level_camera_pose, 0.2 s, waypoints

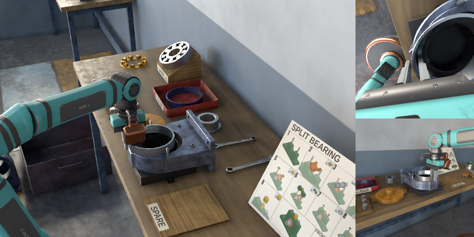R -206 946 1459, 0 100 0, 94 0 33, 20. Camera 1054, -2 50 86, 100 5 0
R449736615500600500594500533020

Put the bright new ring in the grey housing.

R448734615
